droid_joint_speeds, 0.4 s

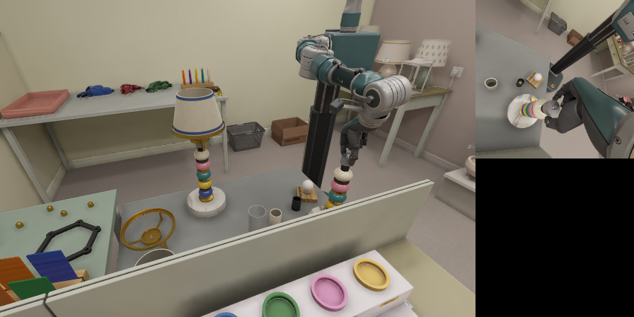R joints 90 8 -96 30 106 -113 -161, 637 -107 298, 16 3 -99, -99 -6 -16, 23, tips 15 20 124, 15 72 126, 6 43 74, -10 40 66, -21 39 60. Torso joints 747. Base. Camera 1259 -374 659, -85 -9 -52, -9 100 -1

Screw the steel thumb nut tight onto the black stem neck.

[0.00, -0.01, -0.02, 0.03, -0.09, -0.02, -0.22, 0.98, 0.001, 0.008, -0.003, 0.003, -0.019, -0.005, 0.000, 0.000, 0.000, 0.000, 0.000, -0.002, -0.001, 0.003, -0.003, 0.000, 0.000, 0.000, 0.000]
